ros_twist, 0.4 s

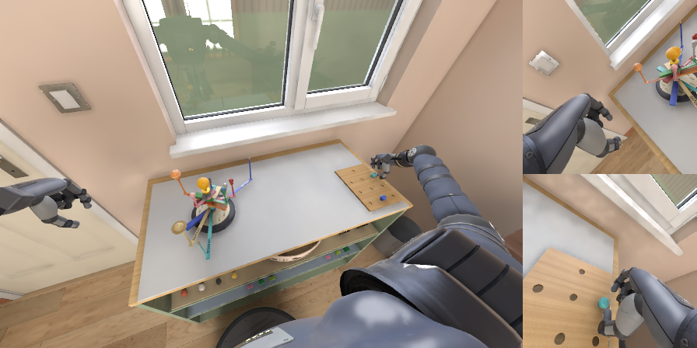R 406 -761 46, 2 -1 -100, 92 -39 2, 20, tips 17 22 106, 17 72 108, 7 44 74, -10 40 66, -21 39 59. L 501 252 270, 2 -1 -100, -94 33 -2, 20, tips 15 -22 125, 15 -72 126, 6 -43 74, -10 -40 66, -21 -39 60. Base. Head -26 46. Camera 123 -35 625, 63 -30 -72, -43 -90 0

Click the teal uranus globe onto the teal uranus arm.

right_twist: {linear: {x: -0.001, y: -0.001, z: -0.046}, angular: {x: 0.00, y: 0.00, z: 0.00}}
right_gripper: {position: 0.021}
right_thumb: {thumb_x: 0.000, thumb_y: 0.000, thumb_z: 0.000}
right_index: {index_x: 0.000, index_y: 0.000, index_z: 0.000}
right_middle: {middle_x: 0.000, middle_y: 0.000, middle_z: 0.000}
right_ring: {ring_x: 0.000, ring_y: 0.000, ring_z: 0.000}
right_little: {little_x: 0.000, little_y: 0.000, little_z: 0.000}
left_twist: {linear: {x: 0.000, y: 0.000, z: 0.000}, angular: {x: 0.00, y: 0.00, z: 0.00}}
left_gripper: {position: 0.020}
left_thumb: {thumb_x: 0.000, thumb_y: 0.000, thumb_z: 0.000}
left_index: {index_x: 0.000, index_y: 0.000, index_z: 0.000}
left_middle: {middle_x: 0.000, middle_y: 0.000, middle_z: 0.000}
left_ring: {ring_x: 0.000, ring_y: 0.000, ring_z: 0.000}
left_little: {little_x: 0.000, little_y: 0.000, little_z: 0.000}
cmd_vel: {linear: {x: 0.000, y: 0.000}, angular: {z: 0.000}}
head: {pan: 0.00, tilt: 0.00}
